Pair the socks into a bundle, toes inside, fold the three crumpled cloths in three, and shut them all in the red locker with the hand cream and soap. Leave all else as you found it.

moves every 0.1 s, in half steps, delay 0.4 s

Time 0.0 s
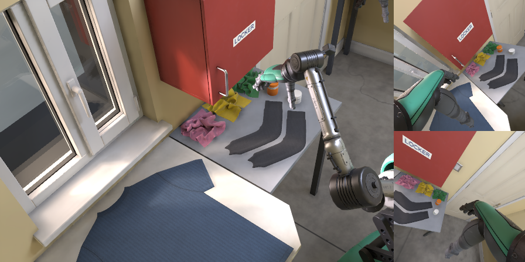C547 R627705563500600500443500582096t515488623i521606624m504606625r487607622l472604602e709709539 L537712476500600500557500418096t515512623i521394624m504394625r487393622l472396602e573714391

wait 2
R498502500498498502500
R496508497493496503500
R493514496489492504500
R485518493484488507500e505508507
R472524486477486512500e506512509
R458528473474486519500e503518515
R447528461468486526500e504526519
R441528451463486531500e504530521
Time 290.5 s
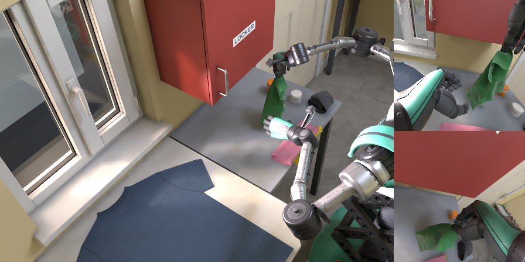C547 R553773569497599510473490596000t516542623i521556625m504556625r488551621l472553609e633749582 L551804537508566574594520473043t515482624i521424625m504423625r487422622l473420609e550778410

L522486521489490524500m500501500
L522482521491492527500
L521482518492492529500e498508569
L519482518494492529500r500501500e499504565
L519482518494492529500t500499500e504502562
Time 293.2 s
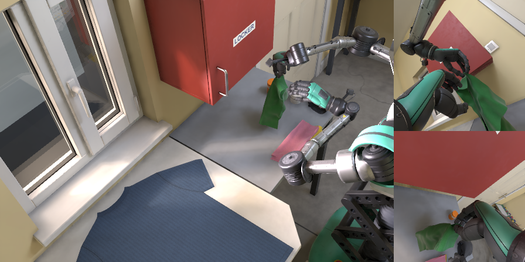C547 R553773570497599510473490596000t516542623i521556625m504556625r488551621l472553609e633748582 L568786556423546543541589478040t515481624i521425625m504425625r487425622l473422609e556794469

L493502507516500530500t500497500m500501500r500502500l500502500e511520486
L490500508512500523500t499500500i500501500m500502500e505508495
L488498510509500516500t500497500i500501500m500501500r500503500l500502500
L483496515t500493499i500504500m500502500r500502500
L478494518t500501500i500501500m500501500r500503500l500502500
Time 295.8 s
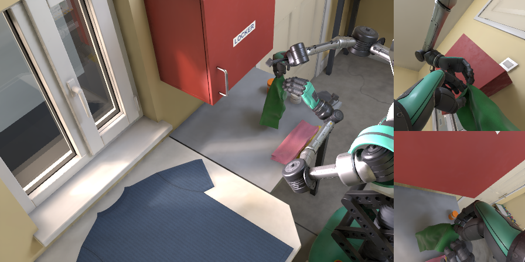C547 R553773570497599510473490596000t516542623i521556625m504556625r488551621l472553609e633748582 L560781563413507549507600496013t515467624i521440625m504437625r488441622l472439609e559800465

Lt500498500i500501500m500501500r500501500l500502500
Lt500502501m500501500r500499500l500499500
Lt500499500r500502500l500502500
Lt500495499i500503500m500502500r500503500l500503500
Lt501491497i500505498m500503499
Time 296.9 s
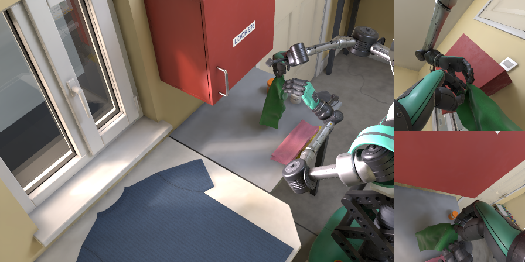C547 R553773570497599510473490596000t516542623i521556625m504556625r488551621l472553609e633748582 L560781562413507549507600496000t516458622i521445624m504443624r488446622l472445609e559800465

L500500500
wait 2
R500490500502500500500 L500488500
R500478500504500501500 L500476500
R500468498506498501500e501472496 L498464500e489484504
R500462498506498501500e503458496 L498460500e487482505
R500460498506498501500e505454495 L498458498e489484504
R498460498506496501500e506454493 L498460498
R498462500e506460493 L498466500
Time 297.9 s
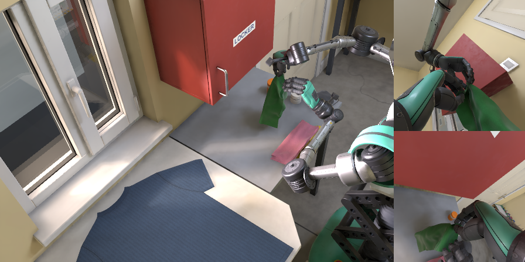C547 R553771570497599511473489596000t516542623i521556625m504556625r488551621l472553609e633747582 L560779563413508549507600496000t515458622i521445625m504444624r488448622l472446609e558799465

R500470502502496500500e505470495 L500474500
R499476506502496502500t500502499i500497499m500499499r500502500l500502500e506478499 L500482498
R498480510502494502500t500497501i500501500m500502500r500506500l500506500e512482502 L500490498
R497486516500494500500t499488501i500508500m500509500r500508499l500511500e515482505 L498494498
R496484522500492500500t500493501i500504501m500504501r500507500l500507500e517484507 L498492498
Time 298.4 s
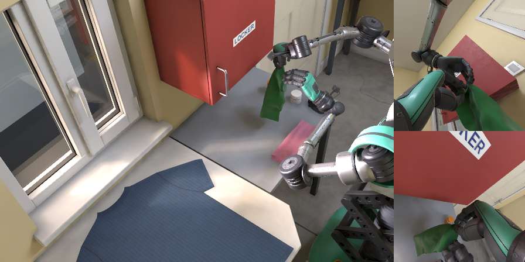C547 R552761570495599516471483594000t516542623i521556625m504556625r488551621l472553609e634736580 L560769562413508549507600496000t515458622i521445625m504444624r488448622l472446609e556796467

R503484527499488504500t500490501i500508501m500507501r500510500l500508500e529492520 L498494498
R510482531496486507500t500497500i500502500m500502500r500505501l500504500
R514480531496486509500t500492500i500507500m500507500r500509500l500509500 L500496500
R513486527496488507500t500489500i500510500m500511500r500511500l500512500
R507492516497492505500i500510500
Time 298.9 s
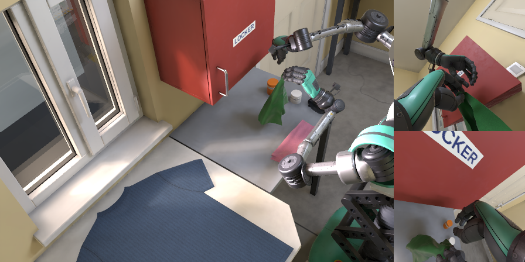C547 R552756573494598516466483592013t515534624i521561625m504562625r488558621l472562609e638731581 L559765562413508549507600497000t515458622i521444625m504444624r488448622l472446609e555794467

hold
R500500498500500500500
R500500498
hold
hold
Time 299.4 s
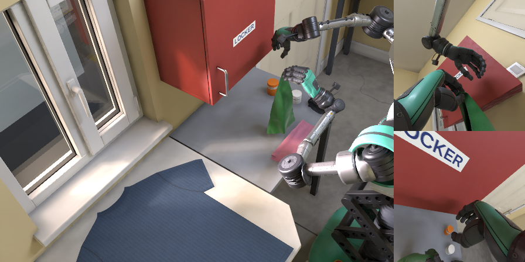C547 R554752580486598513457483589036t515522625i521572626m504573626r488573621l472575609e646732587 L559765562413508549507600496000t515458622i521444625m504444624r488448622l472446609e555794466

hold
hold
hold
hold
hold
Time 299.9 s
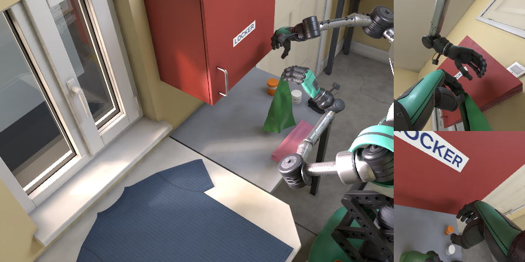C547 R554752580486598512457483589040t515519625i521574625m504575626r488575621l472577609e646732587 L559765562413508549507600496000t515458622i521444625m504444624r488448622l472446609e555794466

hold
hold
hold
hold
hold
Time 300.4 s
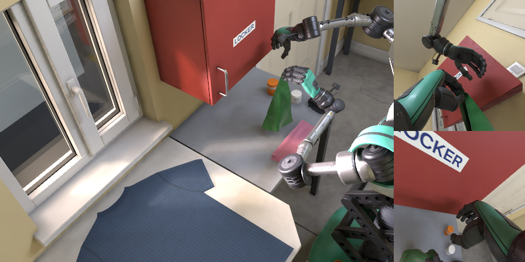C547 R554752580486598512457483589040t515519625i521574625m504575626r488575621l472577609e646732587 L559765562413508549507600496000t515458622i521444625m504444624r488448622l472446609e555794466

hold
hold
hold
hold
hold
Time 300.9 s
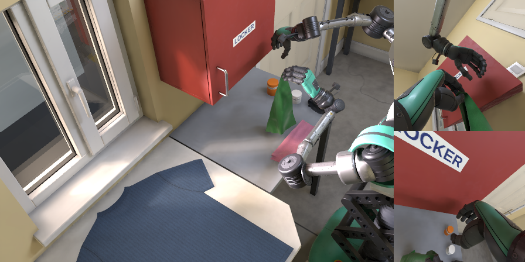C547 R554752580486598512457483589040t515519625i521574625m504575626r488575621l472577609e646732587 L559765562413508549507600496000t515458622i521444625m504444624r488448622l472446609e555794466

hold
hold
hold
hold
hold
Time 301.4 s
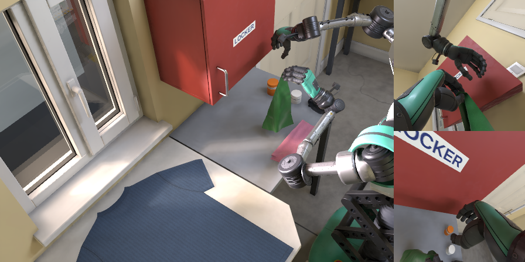C547 R554752580486598512457483589040t515519625i521574625m504575626r488575621l472577609e646732587 L559765562413508549507600496000t515458622i521444625m504444624r488448622l472446609e555794466

hold
hold
hold
hold
hold
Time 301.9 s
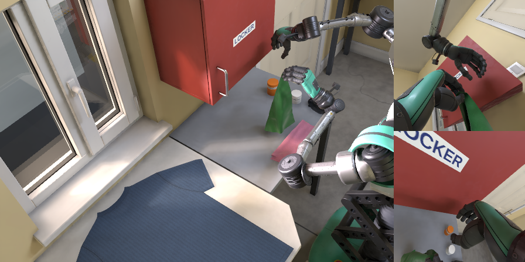C547 R554752580486598512457483589040t515519625i521574625m504575626r488575621l472577609e646732587 L559765562413508549507600496000t515458622i521444625m504444624r488448622l472446609e555794466

hold
hold
hold
hold
hold
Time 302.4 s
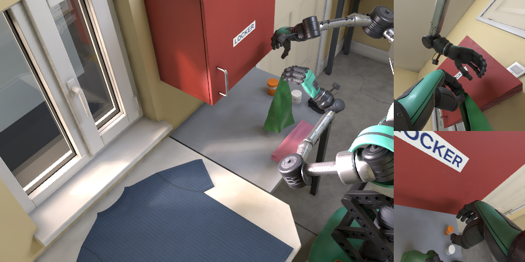C547 R554752580486598512457483589040t515519625i521574625m504575626r488575621l472577609e646732587 L559765562413508549507600496000t515458622i521444625m504444624r488448622l472446609e555794466

hold
hold
hold
R510504512497494504500t500499500r500501500l500501500 L498496500499502496500
R522512525492486509500t500498500i500501500m500501500r500502500 L494492499498504491500
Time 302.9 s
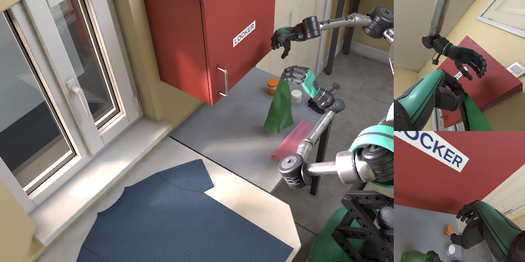C547 R554752580486598512457483589040t515519625i521574625m504575626r488575621l472577609e646732587 L559765562413508549507600496000t515458622i521444625m504444624r488448622l472446609e555794466

R533518537489482512500 L494490499497504485500
R538522544487478516500t500498500i500502500m500502500l500502500 L492488498496504481500
R539528547482474517500e600546543 L490486498495506476500
R538530544482472519500i500502500m500502500r500501500e602544533 L488484498495508474500
R533530539482474517500t500499500 L488484498495508474500
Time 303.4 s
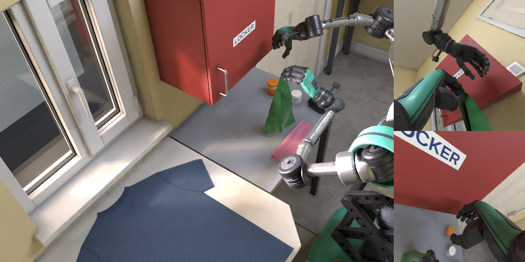C547 R556753582483598509453483587041t515519625i521575625m504575626r488576621l472577609e651734591 L558764562414511550510599495000t515458622i521444625m504444624r488448622l472446609e555794466

R528532532482478517500t500499500r500502500l500501500 L489486496495508474500
R522536525481480514500 L489488494495508474500
R519538518481480514500t500499500i500501500m500501500 L487488493495508474500
R518542514479480514500 L487488493495508473500e497494495
R516546511477480512500t500499500l500501500 L487490493495510473500e495494495
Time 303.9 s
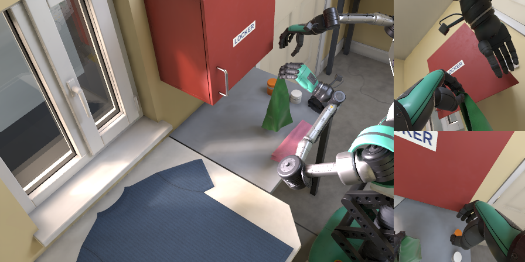C547 R565760593468594490437486576045t515517625i521577625m504577626r488577621l472579609e676746600 L556762562422531554531595489000t515458622i521444625m504444624r488448622l472446609e554794465

R516548511478482510500 L487490491498510471500e495496493
R516552509478482510500t500499500i500501500m500501500r500501500 L486492491496510471500
R515548507478484510500 L486488491496512471500
R513548505478486508500t500499500l500501500 L485492493496512471500
R510544502480488508500 L487492493497512473500
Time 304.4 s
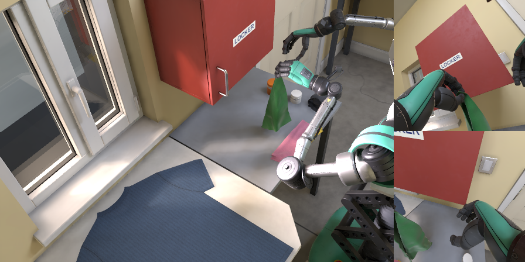C547 R570771596460585466425490565047t515516625i521578625m504578626r488578621l472580609e691755600 L553760560437552557552583481000t515458622i521444625m504444624r488448622l472446609e553794464

R508542502482488507500 L489492492497514475500
R507540497485490505500 L489492492495514474500
R504538493487490505500 L489494494495514474500
R502538490487492505500 L489494494495514473500
R500536490485492505500 L489494494495516473500
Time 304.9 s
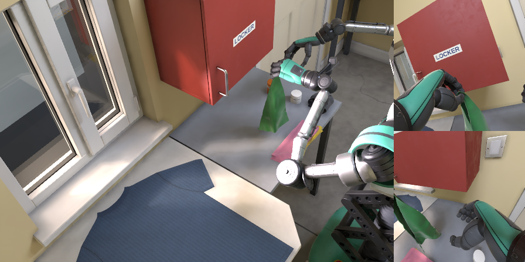C547 R574784597459572444417495555049t515515625i521579625m504579626r488579621l472581609e698761599 L550758559460569561570565472000t515458622i521445625m504444624r488448622l472446609e553794463

R498534487487492503500 L489494494495518473500
R497534485487494503500 L489496496495516473500
R495532483487494503500 L491496496495516474500
R495530485489494504500 L493494496497516477500
R495526487491494502500 L493496496496514479500
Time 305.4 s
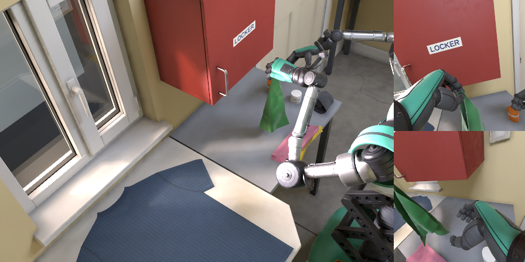C547 R575793595461562432412498548049t515515625i521579625m504579626r488579621l472582609e698767598 L548757557487579561579545458000t515458622i521445625m504444624r488448622l472446609e553793462

R495522487493496503500 L493498496497512483500e496492499
R497516487493498503500 L495498497498510487500
R498510489 L496498497498506489500
R499506496
hold
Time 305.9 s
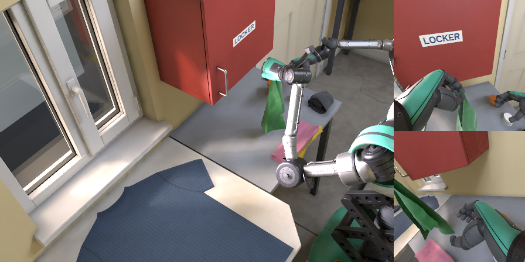C547 R573802591464553423410500543049t515515625i521579625m504579626r488579621l472582609e695773597 L547757556515581557580524445000t515458622i521445625m504444624r488448622l472446609e553792464

R500500500
hold
hold
L500498498500502500500
hold
